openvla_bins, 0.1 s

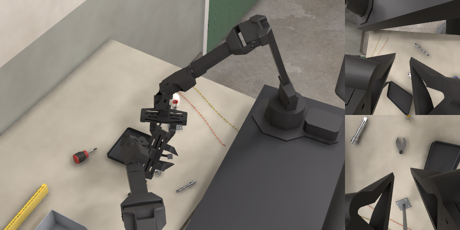R -34 79 1908, -7 78 62, -100 -8 -1, 31. L -1 134 1773, 57 21 80, -39 92 4, 27. Camera 2268, 0 -70 -72

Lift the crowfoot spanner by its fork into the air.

125 141 130 126 140 137 121 126 128 132 131 127 124 105
